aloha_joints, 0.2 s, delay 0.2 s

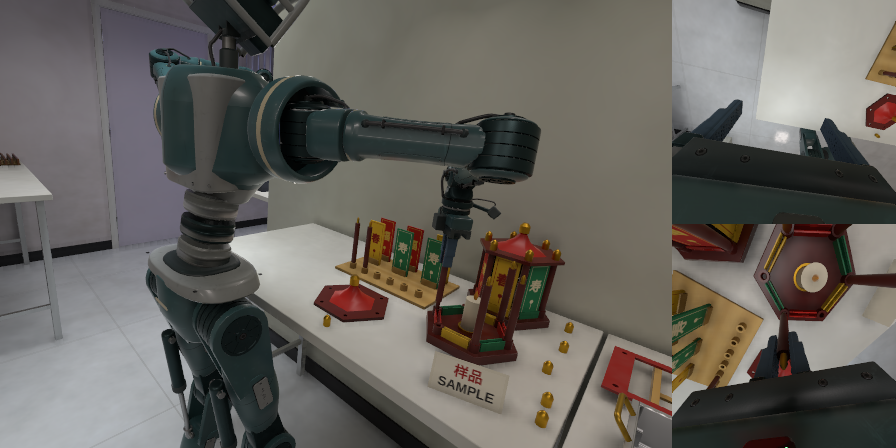R joints 95 71 -108 108 -93 77 -98, 412 -356 170, 0 0 -100, -70 -71 0, 15. L joints -12 117 21 108 -62 88 -155, 379 388 381, 1 -1 -100, 0 -100 1, 110. Torso joints 490. Base. Camera -366 -702 463, 71 65 -27, 70 -71 9
[-0.202, 2.040, 0.364, 1.884, -1.090, 1.538, -2.699, 1.00, 1.649, 1.244, -1.881, 1.889, -1.617, 1.336, -1.713, 0.13, 0.490, 0.000, 0.000, 0.000]

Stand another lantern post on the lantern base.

[-0.208, 2.045, 0.367, 1.882, -1.087, 1.536, -2.699, 1.00, 1.588, 1.228, -1.900, 1.864, -1.654, 1.267, -1.713, 0.00, 0.490, 0.000, 0.000, 0.000]
